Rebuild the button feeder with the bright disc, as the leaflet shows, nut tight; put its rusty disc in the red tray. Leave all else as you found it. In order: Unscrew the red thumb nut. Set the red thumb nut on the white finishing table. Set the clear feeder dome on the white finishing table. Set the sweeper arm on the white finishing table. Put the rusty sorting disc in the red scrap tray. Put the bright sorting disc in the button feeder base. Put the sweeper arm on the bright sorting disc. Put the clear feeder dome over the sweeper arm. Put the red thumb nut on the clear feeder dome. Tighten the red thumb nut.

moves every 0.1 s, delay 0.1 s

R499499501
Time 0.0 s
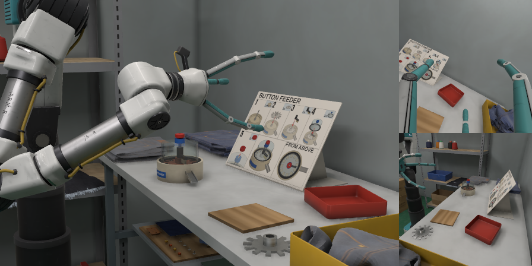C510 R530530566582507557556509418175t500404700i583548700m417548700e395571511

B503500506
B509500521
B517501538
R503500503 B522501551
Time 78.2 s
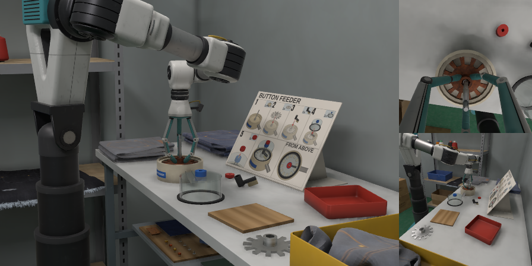C510 R485601698500600500509500400023t500483699i516509699m484510699e516516615

R500499500500484499500
R499498500500483499500
R499498500500483500500i473482487m532484486
R499498499500484500500
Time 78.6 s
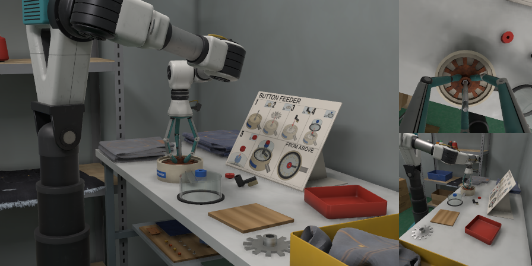C510 R485601698500600500527500404023t500483699i513511698m482508699e516515615

Ri475481487m533486486
R499497500500494500500
hold
hold
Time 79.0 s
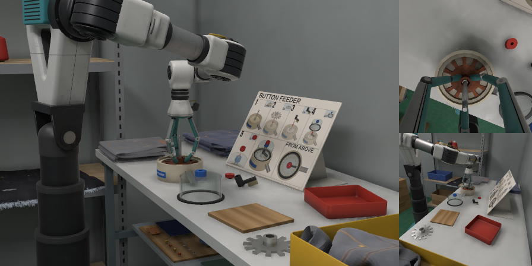C510 R485601697500600499536500407023t500483699i514510698m483509699e516515615

hold
R499496500
R499495500i474481487m533485485
R499493500
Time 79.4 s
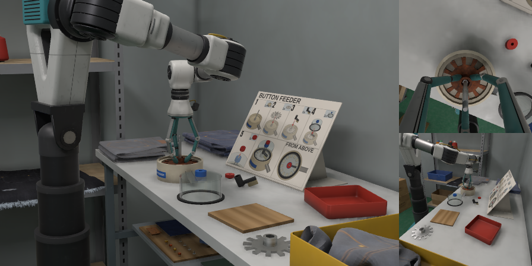C510 R485601697500600500536500407023t500483699i515509698m483509699e516515615

R499493500
hold
hold
hold
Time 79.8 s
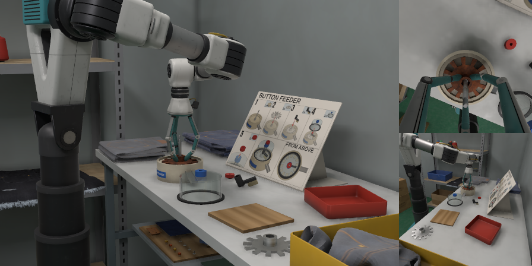C510 R485600697500600500536500407023t500483699i515509699m484510699e517514615

R499493500
R499488500
R499483500
R499482499
R499481499
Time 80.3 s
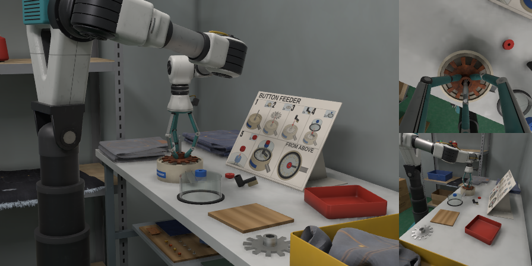C510 R485596697500600500536500407023t500483698i516509699m485511699e517512615

R498480500
R498479500t500522492i470482486m530482486
R498481500
R498485500
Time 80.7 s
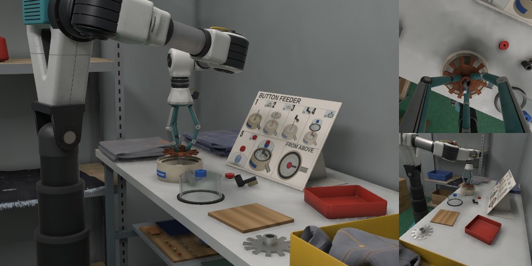C510 R485590697500600500536500407023t500483698i517508699m485511699e518509615

Ri470483486m529481486
R499494500
hold
hold
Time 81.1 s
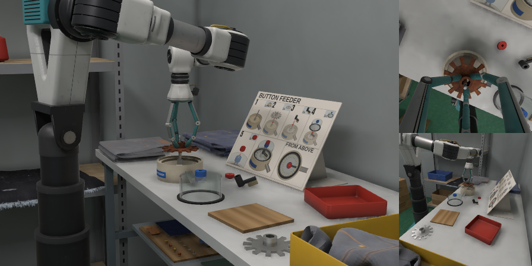C510 R485588697500600500536500407023t500483698i516509699m485511699e519508615

hold
R498491501
R498483501
R498471501
R498463500
